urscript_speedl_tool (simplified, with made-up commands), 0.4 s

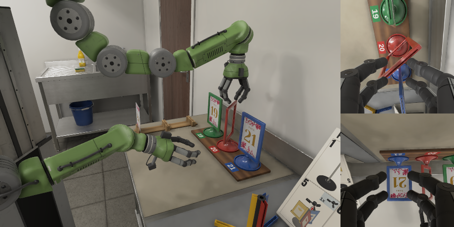R 66 422 627, 87 41 28, -31 0 95, 33, tips 18 -24 146, 18 25 147, -18 24 147, -18 -24 146. L 254 299 835, -1 100 0, 98 1 19, 31, tips 18 23 147, 18 -23 147, -18 -23 146, -18 23 146. Base. Camera 541, -1 40 92, 100 2 0

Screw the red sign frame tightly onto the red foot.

right: speedl(in_tool([0.000, 0.000, 0.001, 0.00, 0.00, 0.00]), a=5)
right: rq_move(190)
right: set_thumb([0.000, 0.000, 0.000])
right: set_index([0.000, 0.000, 0.000])
right: set_middle([0.000, 0.000, 0.000])
right: set_ring([0.000, 0.000, 0.000])
left: speedl(in_tool([0.002, 0.000, 0.001, 0.00, 0.01, -2.11]), a=5)
left: rq_move(192)
left: set_thumb([0.000, 0.000, 0.000])
left: set_index([0.000, 0.000, 0.000])
left: set_middle([0.000, 0.000, 0.000])
left: set_ring([0.000, 0.000, 0.000])
set_base([0.000, 0.000, 0.000])
